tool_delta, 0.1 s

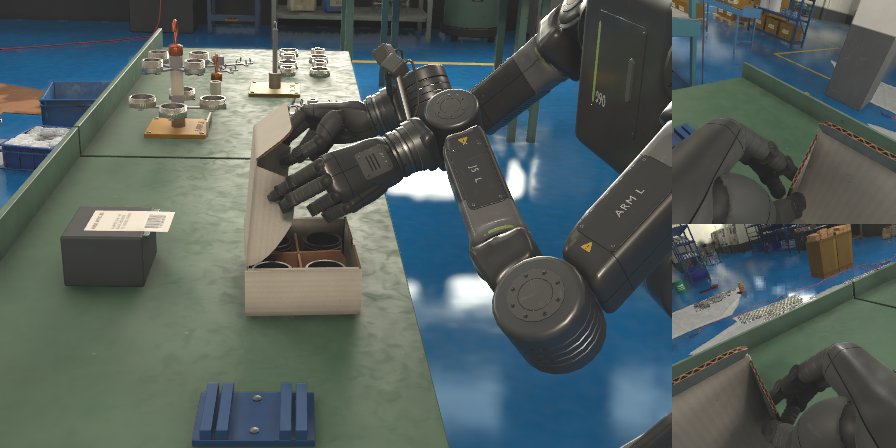R -60 390 1220, -63 60 -48, -67 -12 73, 6, tips 20 40 124, 26 67 129, 6 55 124, -10 43 56, -22 42 51. L -44 390 1068, -72 61 35, 51 12 85, 7, tips 20 -41 123, 25 -67 129, 6 -59 123, -10 -43 56, -22 -41 51. Base. Camera 548, 1 37 93, 100 -3 0

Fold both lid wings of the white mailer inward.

R482477503503497499494t496507497i497481495m500499499r500500500l501500500 L484520501495499503493t496493497i498521494m500500500r500500500l501501500 B500500500
